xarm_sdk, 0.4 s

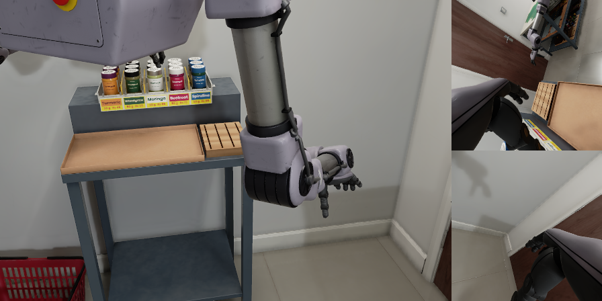R 513 -245 741, 18 -21 -96, 98 -6 20, 96, tips 15 -12 123, 26 105 124, 5 106 125, -16 106 122, -40 102 103. L 476 355 1060, 38 7 -92, -18 98 0, 89, tips 15 5 125, 25 -99 126, 5 -99 126, -11 -40 66, -27 -38 60. Base. Camera -425 -476 1365, 76 46 -45, 51 -86 -2
right.set_servo_cartesian([513.4, -244.7, 741.3, 168.4, 11.0, 84.4])
right.set_gripper_position(850)
right.move_thumb(15.0, -12.0, 123.1)
right.move_index(25.9, 105.4, 124.4)
right.move_middle(5.0, 106.3, 125.3)
right.move_ring(-16.1, 106.2, 121.7)
right.move_little(-39.7, 102.0, 103.2)
left.set_servo_cartesian([476.2, 354.6, 1059.8, -179.9, 22.7, -169.5])
left.set_gripper_position(788)
left.move_thumb(14.7, 5.3, 124.7)
left.move_index(25.2, -98.6, 125.6)
left.move_middle(5.0, -98.8, 125.7)
left.move_ring(-11.3, -40.0, 65.6)
left.move_little(-27.1, -37.8, 59.7)
base.move(0.0, 0.0, 0.0)

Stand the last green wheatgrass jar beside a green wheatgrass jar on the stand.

finish()
